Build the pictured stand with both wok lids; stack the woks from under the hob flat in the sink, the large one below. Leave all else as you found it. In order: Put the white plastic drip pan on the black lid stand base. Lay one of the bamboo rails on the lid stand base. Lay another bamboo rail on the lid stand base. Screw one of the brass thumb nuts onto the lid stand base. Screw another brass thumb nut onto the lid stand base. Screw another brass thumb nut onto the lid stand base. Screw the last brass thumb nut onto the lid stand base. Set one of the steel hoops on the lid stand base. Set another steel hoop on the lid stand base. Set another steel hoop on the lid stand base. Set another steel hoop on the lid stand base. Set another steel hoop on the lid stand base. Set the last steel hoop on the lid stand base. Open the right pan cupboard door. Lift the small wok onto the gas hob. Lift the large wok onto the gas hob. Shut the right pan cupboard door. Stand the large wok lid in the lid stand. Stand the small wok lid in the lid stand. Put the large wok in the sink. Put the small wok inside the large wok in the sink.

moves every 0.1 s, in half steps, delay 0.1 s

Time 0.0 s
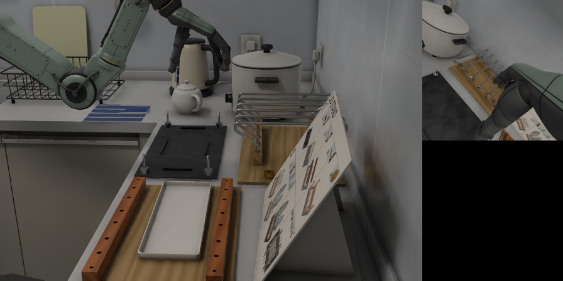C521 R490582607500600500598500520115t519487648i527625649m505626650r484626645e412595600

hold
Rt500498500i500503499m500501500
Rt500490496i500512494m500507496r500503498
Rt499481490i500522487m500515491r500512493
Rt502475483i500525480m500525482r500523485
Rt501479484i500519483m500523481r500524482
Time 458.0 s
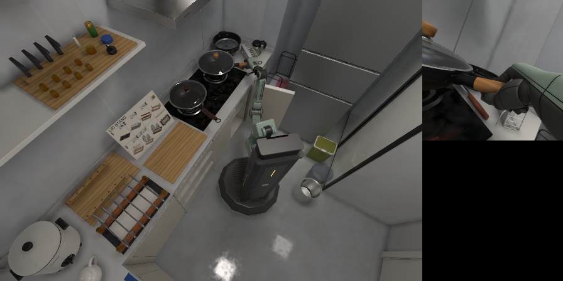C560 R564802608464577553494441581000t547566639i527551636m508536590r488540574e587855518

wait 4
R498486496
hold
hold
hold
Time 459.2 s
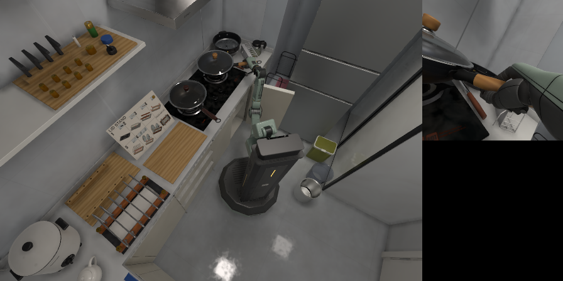C560 R564802608470579554490441580000t551568637i528552636m508536589r488540575e585853519

Rt498497501i500501500m500501501r500502500
Rt498499500m500502501r500502500
Rt493489505i501510506m499507521r499501521
Rt484475508i501523511m499523542r497523556
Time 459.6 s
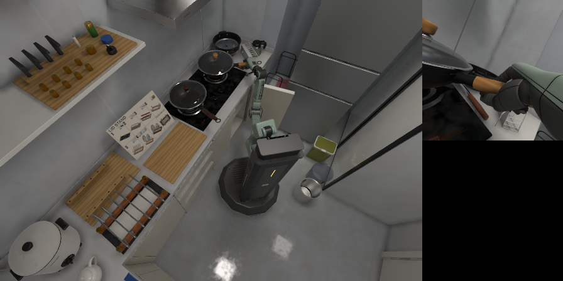C560 R564802608466577554492441580000t547562639i527553636m507537592r488539577e586855518

Rt479468508i500535512m498550553r495544562
Rt482470505i501528507m499543535r497546542
Rt490481502i499521503m499531514r499527514
Rt494482501i499515501m499516503r500520505
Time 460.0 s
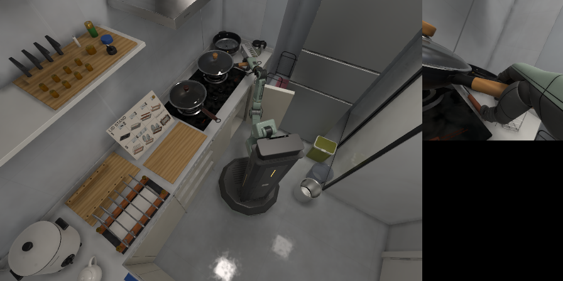C560 R564802608465577554493441580037t526529648i529587649m506583647r484581642e587855518

Rt495485500i499515501m500515502r500516503
R500500500t496485500i499513500m500515502r500516502
Rt497487500i500512500m500514501r500515500
Rt499488500i500510500m500513501r500514500
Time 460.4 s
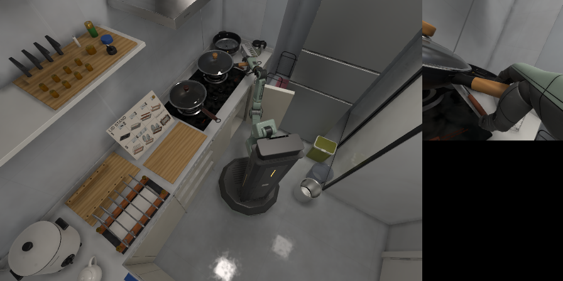C560 R564802608465577554493441580074t520510649i527606650m505601650r484601645e587855518

Rt500489500i500511500m500512500r500513500
Rt500488500i500508501m500512500r500510500
Rt500489500i500507501m500511500r500509500
Rt500490499m500510500r500508500
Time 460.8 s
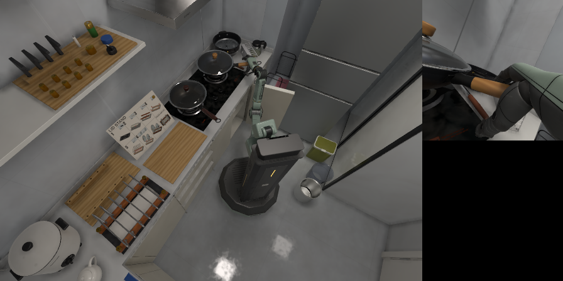C560 R564802608465577554493441580105t520495649i527619650m505617650r484617645e587855518

Ri500505499m500507500r500507500
Rt500497499r500505500
R499494499t500503501i500500499m500498500r500497500
R498470493t500507501i500494501m500493500r500492500
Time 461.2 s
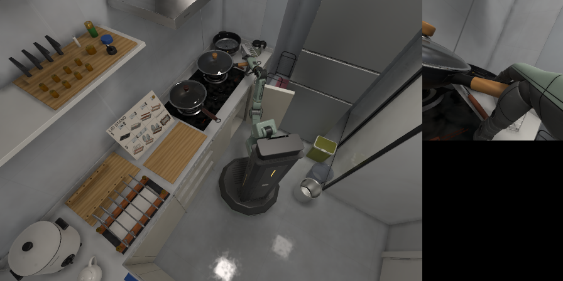C560 R564802608465577553493441580115t520488648i527624649m505626650r484625646e587855518

R495444485t500510501i500491501m500490500r500489500
R495420476t500511500i500490500m500489500r500489500
R492406474t499510500i500490500m500489500r500489500
R493402475t499510500i500490500m500489500r500489500
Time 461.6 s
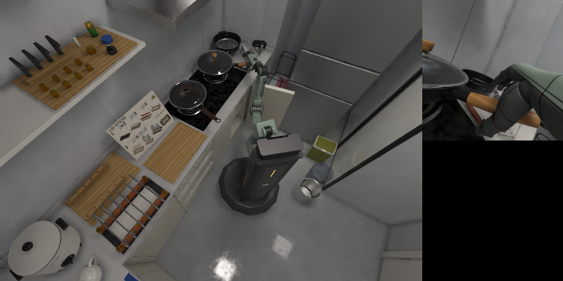C560 R563788604464577553494441580094t520500649i527612650m505614650r484612646e587846520

R493404480t500511500i500490500m500489500r500490500
R495412487t500511500i500489500m500489500r500490500
R498430493t501500500i500501500m500500499r500497500
R501462499t500508500i500496500m500497500r500497500
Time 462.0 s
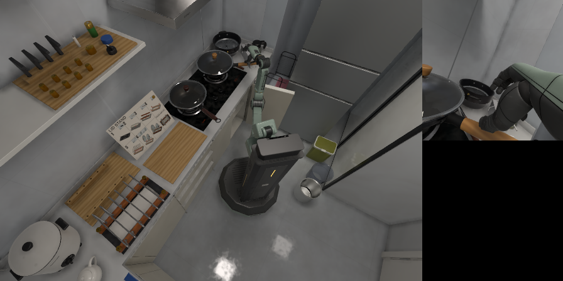C560 R562768600464577553493441581069t519512649i527600650m505600650r484599646e586827521

Rt500499500i500498500m500498500
Rt500503499m500495500r500498500
Rt500501500m500499500
Rt501515498i500493499m500497499r500499500
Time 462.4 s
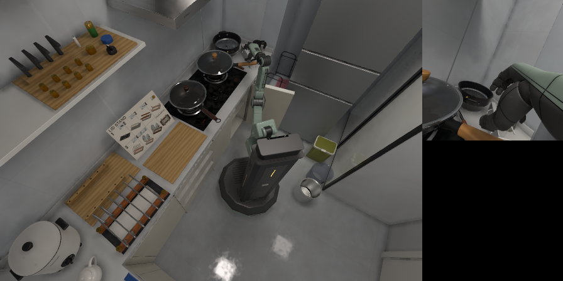C560 R562765600464577554494441580065t520514649i527598650m505598650r484597646e586822521

Rt500501500i500499500m500498500
R500502500t500504500i500497500m500497500
R500504500t499494500i500501500m500499500
Rt500497500
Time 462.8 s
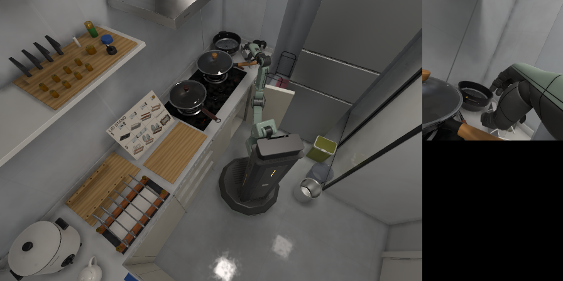C560 R562766600464576554494441580057t520520648i527595650m505595650r484597646e586823521

Ri500501500
R500500500
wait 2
R500494500
R500488500e500490500
R500480500
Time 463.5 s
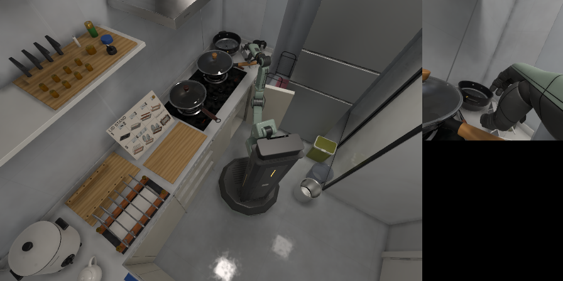C560 R562766601464576554494441580060t520517648i527596650m505595649r484597646e586823521

R500476500e500476500
R500470500e500470500
R499460499e500462500
R499454499e500456500
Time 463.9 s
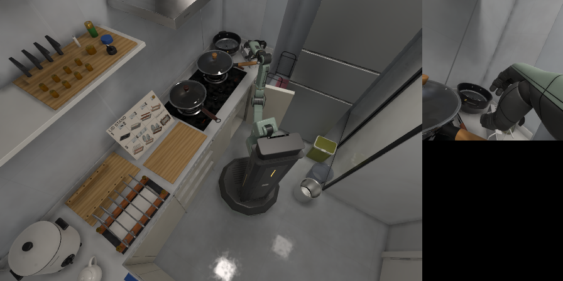C560 R562760601464576554494441580060t520517648i527596650m505595649r484597646e586817521

R500450500e500450500
R500450500e500452500
R500454500e500454500
R500456500e500456500
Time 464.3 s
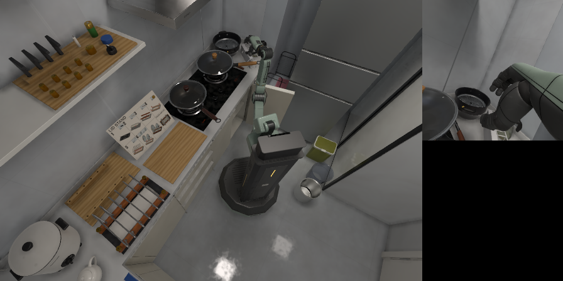C560 R562749601464576554494441580060t520517648i527596650m505595649r484597646e586806521

R500458500e500458500
R500458500e500460500
R500456500e500458500
R500456500e500458500
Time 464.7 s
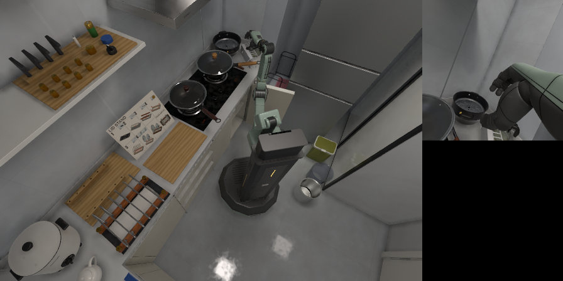C560 R562740601464577554494441580060t520517648i527596650m505595649r484597646e586797521

R500456500e500458500
R500456500e500458500
R500454500e500456500
R500454500e500456500
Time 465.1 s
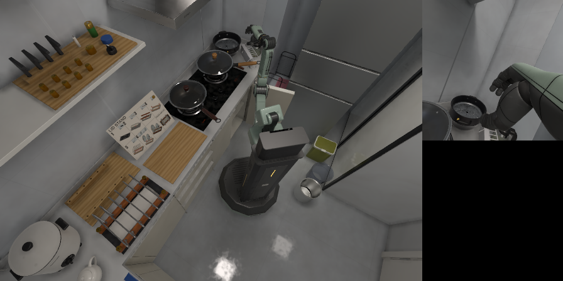C560 R562730601464576554494441580060t520517648i527596650m505595649r484597646e586787521

R501454499e500456500
R500454500e500456500
R500454500e500456500
R499458499e500460500
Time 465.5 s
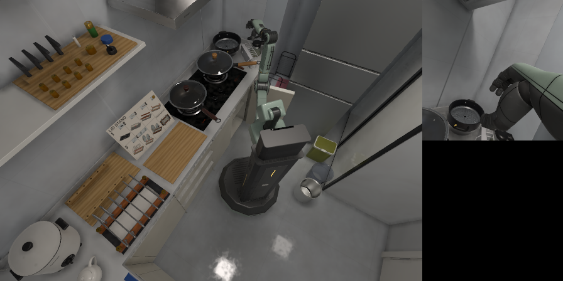C560 R562720601464576554494441580060t520517648i527596650m505595649r484597646e586777520

R499458499e500460500
R500456500e500458500
R500456500e500456500
R500458500e500458500
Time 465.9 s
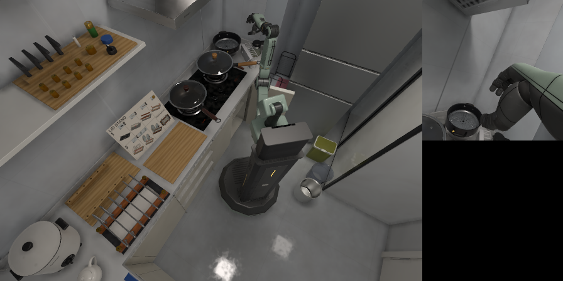C560 R562710601464576554494441580060t520517648i527596650m505595649r484597646e586767521

R500458500e500460500
R500456500e500456500
R500456500e500458500
R500456500e500456500
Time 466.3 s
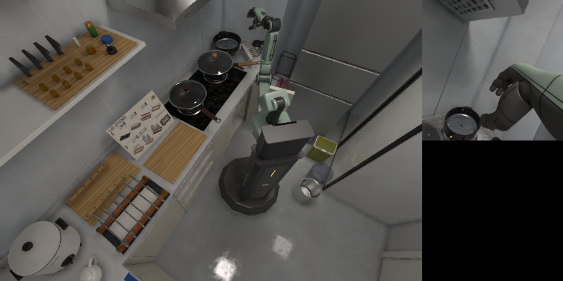C560 R562700601464576554494441580060t520517648i527596650m505595649r484597646e586758521

R500456500e500458500
R500456500e500458500
R500456500e500458500
R501456499e500458500
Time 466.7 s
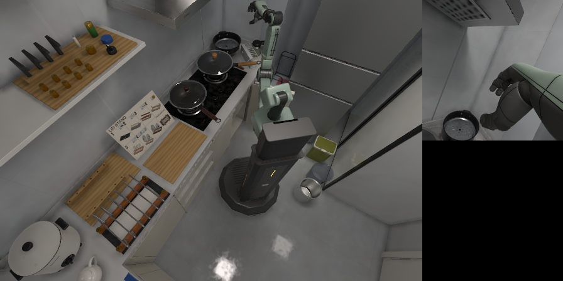C560 R562691601464576554494441580060t520517648i527596650m505595649r484597646e586748521

R500460500e500462500
R500466500e500468500
R500474500e501474501
R500480500
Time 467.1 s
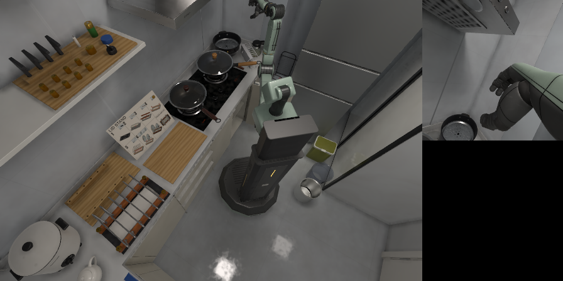C560 R562682601464576554494441580060t520517648i527596650m505595649r484597646e586739521

R500486500e500488500
hold
hold
hold
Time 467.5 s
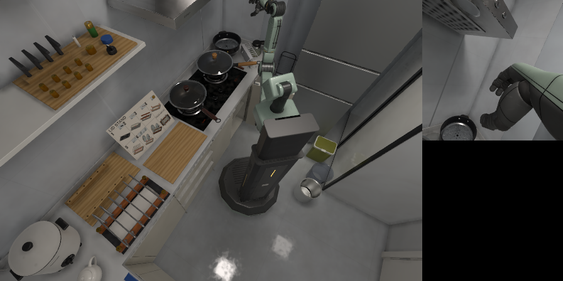C560 R562679601464576554494441580060t520517648i527596650m505595649r484597646e586736521

hold
R517526502494506503500t500501500i500499500m500499500r500499500
R536556505489510506500t500505500i500495500m500496500r500495500
R550576510483514506500t500508500i500492500m500492500r500492500
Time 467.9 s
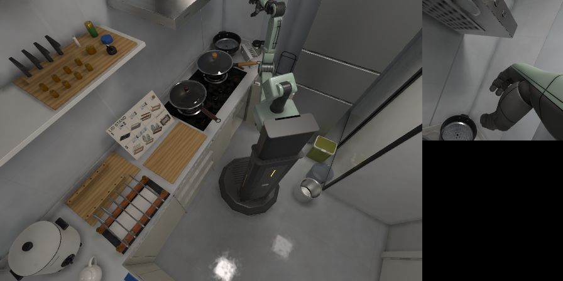C560 R563681601465577553496442581060t520517648i527596650m505595649r484596646e587738521

R556584510480516507500t500511500i500489500m500490500r500489500
R556590507480518507500t500510500i500489500m500489500r500489500
R557590506482518508500t500509500i500489500m500489500r500489500
R556590507483518506500t500509500i500495500m500496500r500495500
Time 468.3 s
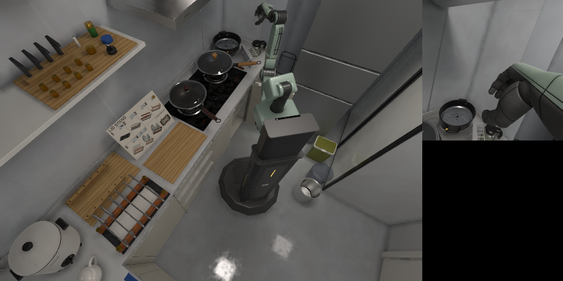C560 R575700602466582547509453588038t520527648i527584650m505584649r484585646e592750520

R558592507482518505500t500502500i500495500m500496500r500495500
R555592504482518505500t500503500m500497500
R555590504482520505500m499500500
R555590504483522506500t501510497i500494498m500498499
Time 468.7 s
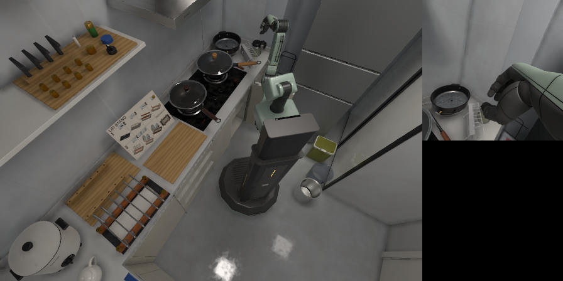C560 R588720604468585541524466591025t520534649i527577650m505578649r484577646e596762518

R555590502483522506500t500501500i500499500m500499500
R555592502485520505500t500502499i500498499m500499500
R554592500486522504500t500507499i500496499m500498500
R554592500486522504500t499499501i500502501m500499501
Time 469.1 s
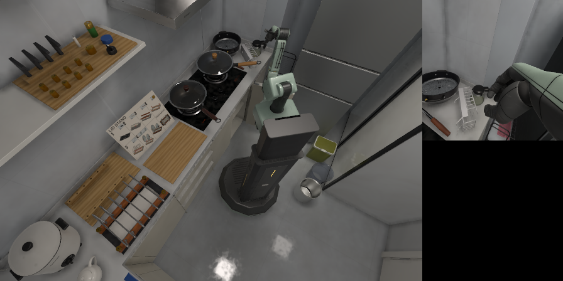C560 R600741604469589535539478589018t520538648i527574650m505576649r484577646e599773515

R554590497486522504500t500502500i500499500m500499500
R555592496487524505500t499494502i500504501m500500501
R554592495487524505500
R554592495489524503500
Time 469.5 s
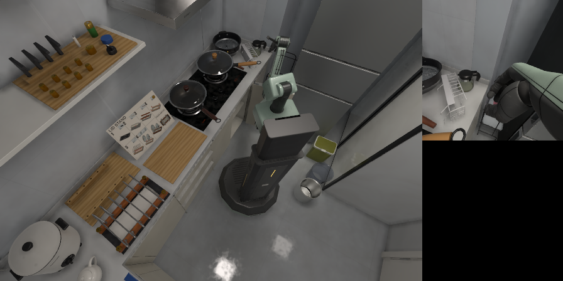C560 R612762603472591531555489583015t520540648i527573649m505575650r484577646e601784510

R552592493490526502500t500499500
R552594493492526503500
R551594492492526503500
R552594490493526502500
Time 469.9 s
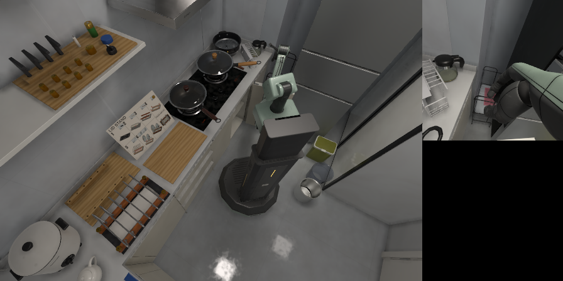C560 R624782602474592529570497571020t519537649i527575650m505575650r484577646e603794505

R550592489496526502500
R552594488496526502500
R552594488496526502500
R550592486499526501500
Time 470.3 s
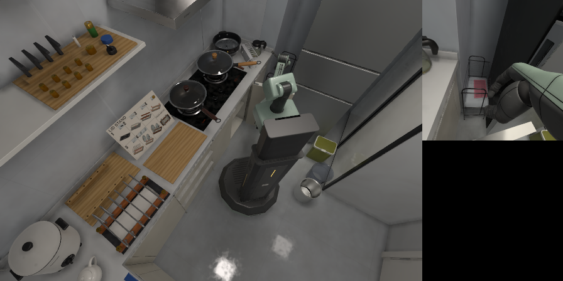C560 R636803600478593529583502556020t519537649i527575650m505575650r484577646e603804498

R550592486499524501500
R553590483499524501500
R554590479497524500500
R556588478496520499500
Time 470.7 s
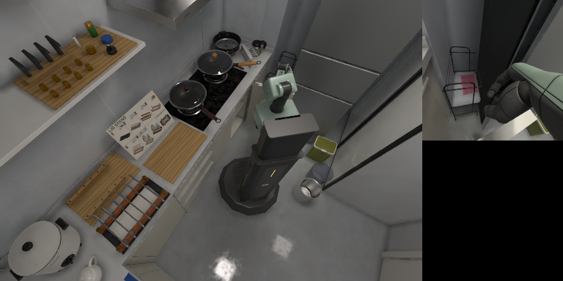C560 R648824597482593532592504539020t519537649i527575650m505575650r484577646e604811492

R560580479494516500500
R564576477489512501500
R572570474484506499500
R585568472480500504500i500512503
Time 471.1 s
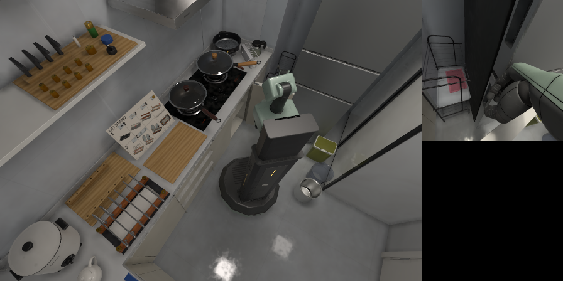C560 R659841592486595529596505528015t519537649i527565648m505575650r484577646e606813489

R574554475480494507500i501514503
R543540461485494505500i501523505m500501500
R508518450i502525504
R481506432493498507500i501518502
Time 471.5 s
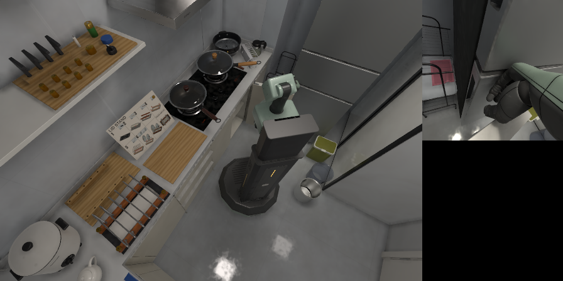C560 R671853583488597519596507528016t520537649i527570649m505575650r484577646e611814485

R464496418i500500499
R453496412i499492499
R446500411i499491499
R439502412
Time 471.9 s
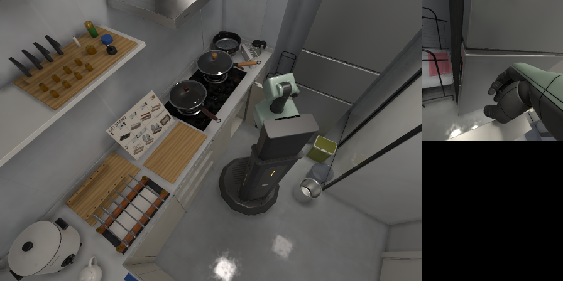C560 R665853566485597517596509528023t520537649i527581650m505575650r484577646e606826474

R434500415i500498500
R428498419497498500500
R424500423
R417500430499496501500
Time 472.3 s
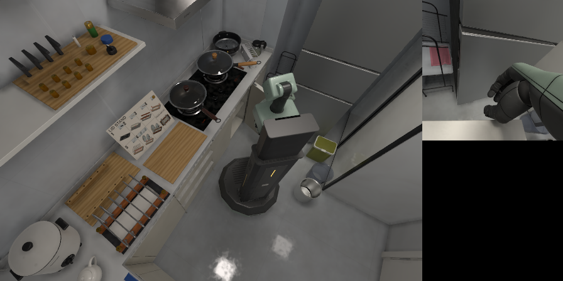C560 R652853547486597517595509528020t520537649i527576650m505575650r484577646e596837458

R412500436499492501500
R408498444499486501500
R404500451499478501500
R405500459499470501500
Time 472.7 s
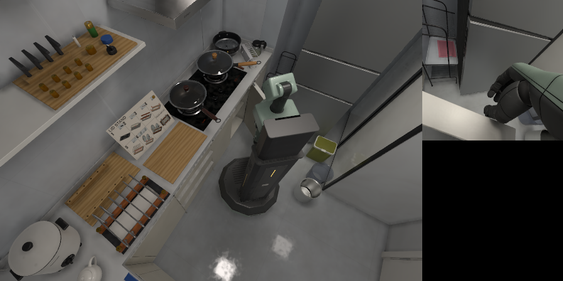C560 R633853533485598516594509534020t520537649i527576650m505575650r484577646e586843444

R406500466499464501500
R411498476499460501500
R416498483500460503500
R419498488500462503500
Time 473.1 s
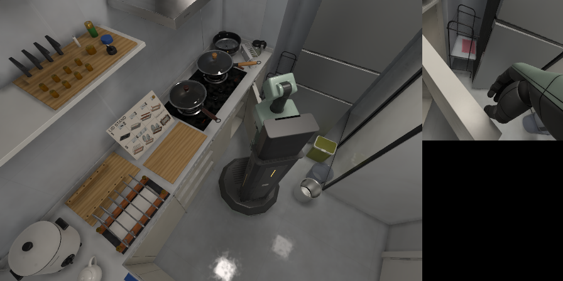C560 R613853525482598511582509556020t520537649i527576650m505575650r484577646e579846432

R419500494500462503500
R418500498500462503500
R415498501500462503500
R415498507502462504500
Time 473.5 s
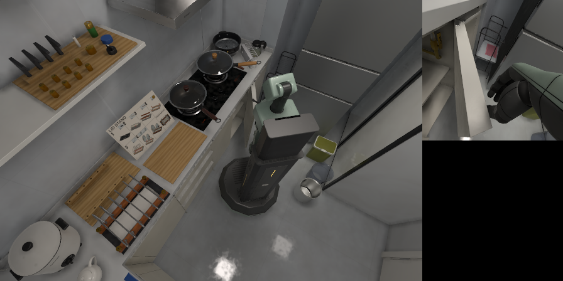C560 R595853523478598505563510577020t519537649i527576650m505575650r484577646e577847426

R418500510503466506500
R442500507503478506500
R476500503502490504500
R497500500500498503500
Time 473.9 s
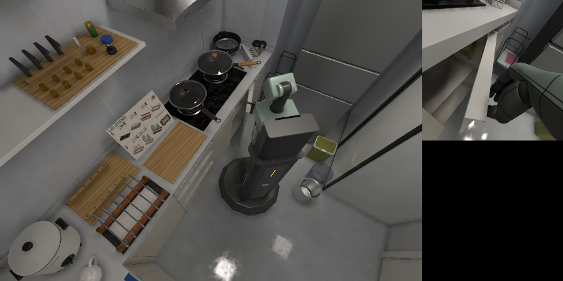C560 R579853524476597501543510590020t519537649i527576650m505575650r484577646e576847426

hold
hold
hold
hold
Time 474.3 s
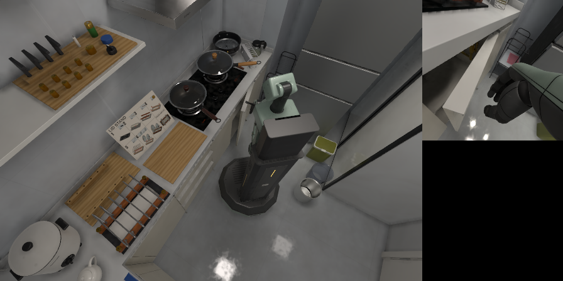C560 R578853524475597501542510590020t519537649i527576650m505575650r484577646e576847426

R472500507503492506500
R447500514503484511500
R439500517506484517500
R443500518508486521500
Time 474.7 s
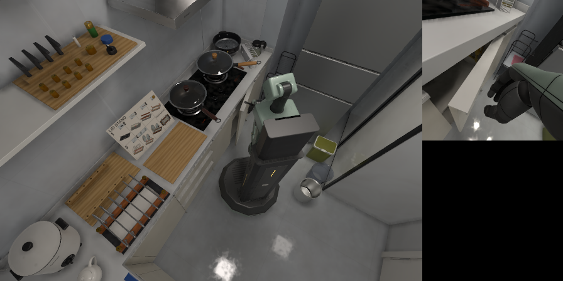C560 R572853525471596501537511592020t519537649i527576650m505575650r484577646e576847426

R450502517508492524500
R455502516508496524500
R464502516507498520500
R470500516506500517500
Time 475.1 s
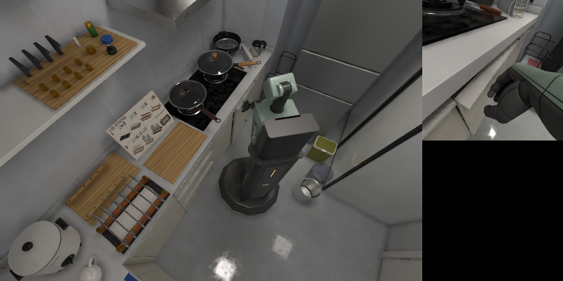C560 R560853529456590503528511595020t519537649i527576650m505575650r484577646e576847425

R472500515505502518500
R474502514505502518500
R485502508
hold
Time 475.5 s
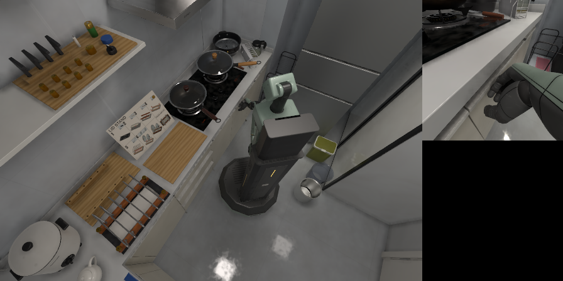C560 R553853533444583507527511596020t519537649i527576650m505575650r484577646e576847424

R496498502
Ri501501500
R500498497t500498500i501503500m500502500r500501500
R516498488t500495500i502507500m500505499r500505500
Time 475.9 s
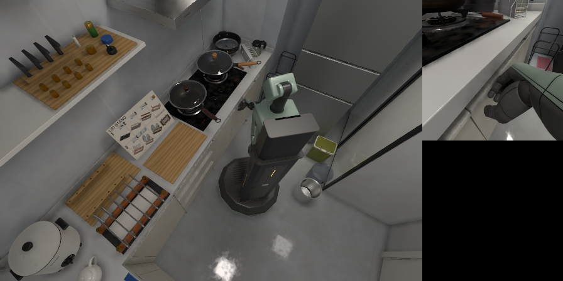C560 R553853533443582508528511595019t519537649i526575650m505575650r484577646e575847423

R533500479t500491500i502511500m500509500r500508500
R526500483t500489500i500512500m500510500r500510500
R511500494t500489500i499510500m500511500r500511500
Rt500489500i499509500m500511500r500511500
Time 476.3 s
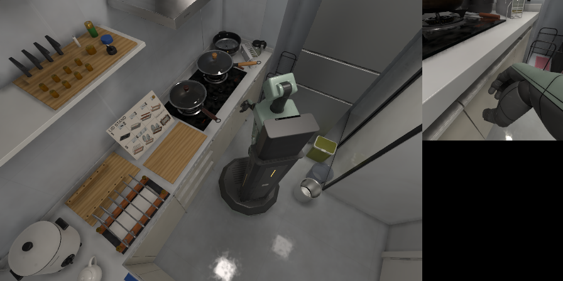C560 R558853530443582508527510596041t519527649i528588650m505585650r484586646e575847420

Rt500489500i500509500m500511500r500511500
Rt500491500i500507500m500508500r500508500
hold
hold
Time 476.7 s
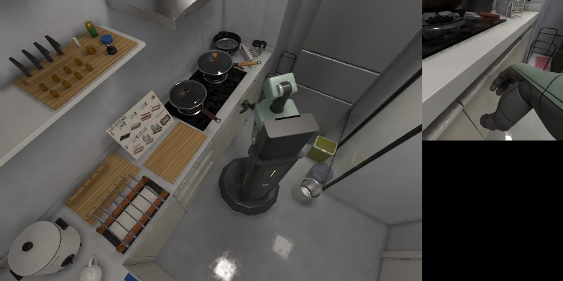C560 R558853530443582507527510596064t519515649i527598650m505598650r484598646e575847421

Ri500501500
Rt500496501i500506502m500503501r500497499
Rt500487501i501511502m501510501r500478491
Rt500480500i503520500m502519501r501458471
Rt501479498i503519498m503522499r503455445
